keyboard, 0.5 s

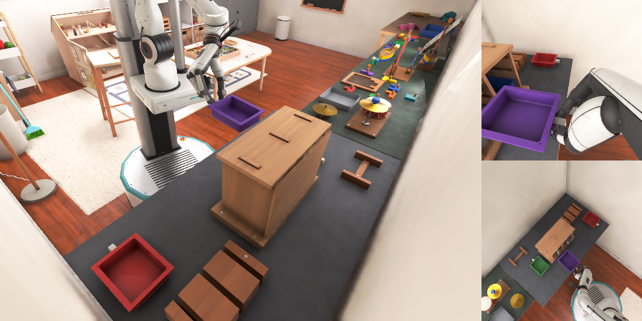R -56 427 795, 39 84 -37, -71 2 -70, 1, tips 21 51 175, 23 83 177, 9 64 89, -15 61 79, -31 60 72. Base. Camera 632, 4 66 75, 100 -6 0

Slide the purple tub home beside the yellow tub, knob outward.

> a56 r4 s91 k1 e5 l1 x1
